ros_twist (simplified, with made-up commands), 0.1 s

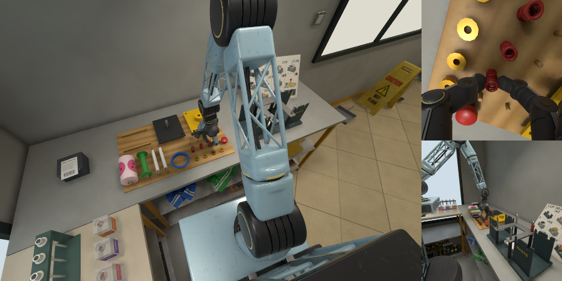R 597 -16 51, 0 0 -100, 90 44 0, 13, tips 0 -19 175, 30 113 167, 0 17 177, -30 117 164. Base. Head -19 53. Camera 10 179 888, 57 -20 -80, -33 -94 0

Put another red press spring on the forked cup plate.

twist: {linear: {x: 0.000, y: 0.000, z: 0.000}, angular: {x: 0.00, y: 0.00, z: 0.00}}
gripper: {position: 0.000}
thumb: {thumb_x: 0.000, thumb_y: 0.000, thumb_z: 0.000}
index: {index_x: 0.000, index_y: -0.006, index_z: 0.013}
middle: {middle_x: 0.000, middle_y: 0.000, middle_z: 0.000}
ring: {ring_x: 0.000, ring_y: -0.017, ring_z: 0.013}
cmd_vel: {linear: {x: 0.000, y: 0.000}, angular: {z: 0.00}}
head: {pan: 0.00, tilt: 0.00}
